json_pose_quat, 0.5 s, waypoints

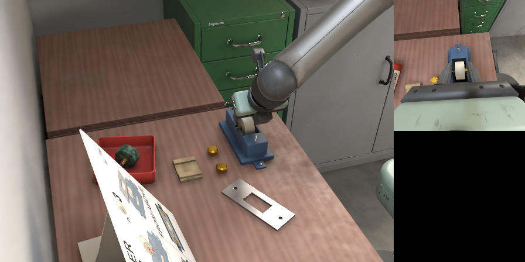R 432 -206 78, 0 -62 -79, -100 -1 0, 38. Camera 807 679 774, -22 -76 -61, -96 28 0
{"arm": {"position": [0.432, -0.206, 0.078], "rotation": [0.230, 0.672, -0.666, 0.230], "gripper": 0.038}}

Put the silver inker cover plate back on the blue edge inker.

{"arm": {"position": [0.450, -0.132, 0.106], "rotation": [0.207, 0.722, -0.614, 0.241], "gripper": 0.076}}
